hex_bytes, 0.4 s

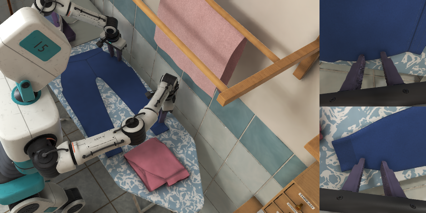R 196 1346 930, 0 100 0, -21 0 98, 38. L -42 1345 1291, 12 98 18, -84 0 55, 38. Base. Camera 1361, 12 80 59, 99 -14 0

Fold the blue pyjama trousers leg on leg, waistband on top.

7FD7FE82B801807800B3A7FF7FB80A800800800B46800800800
